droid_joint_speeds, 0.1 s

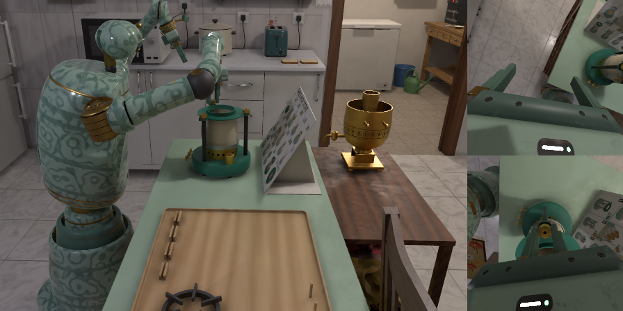R joints 123 1 -80 78 -123 130 104, 497 49 236, 0 0 -100, 95 32 0, 24. L joints 162 74 -94 121 162 -136 100, 415 342 346, 42 0 -91, -1 -100 0, 110. Torso joints 178. Base. Camera 272 -1500 705, 18 90 -41, 98 -19 1

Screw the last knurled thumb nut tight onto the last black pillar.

[-0.17, -0.02, 0.23, -0.01, -0.43, 0.33, 1.84, 1.00, 0.00, 0.00, 0.00, 0.01, 0.00, 0.00, 0.01, 0.00, 0.001, 0.000, 0.000, 0.00]
